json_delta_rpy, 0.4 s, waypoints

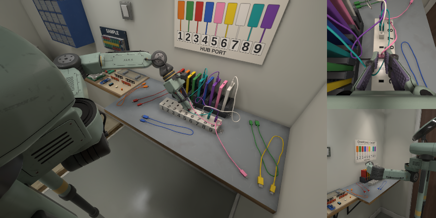R 669 -77 71, 1 -67 -75, -100 -1 0, 15. Base. Camera 168 -330 534, 58 47 -66, 60 -80 -4

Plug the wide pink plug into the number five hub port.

{"arm": {"rotation": {"roll": 0.5, "pitch": 0.2, "yaw": -0.1}, "grip": 0.25}, "base": {"forward": -0.4, "left": 0.0, "turn_left": 0.0}}
